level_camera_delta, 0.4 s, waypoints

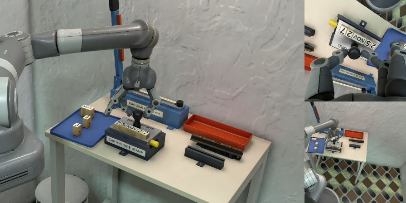R 6 771 1390, 0 100 0, -99 0 12, 36, tips 0 -33 176, 30 100 175, 0 26 177, -30 99 175. Base. Camera 903, 3 46 89, 100 -7 0

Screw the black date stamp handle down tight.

R499470499500500500529t500487500i500521486m500516501r500523484 B500500500
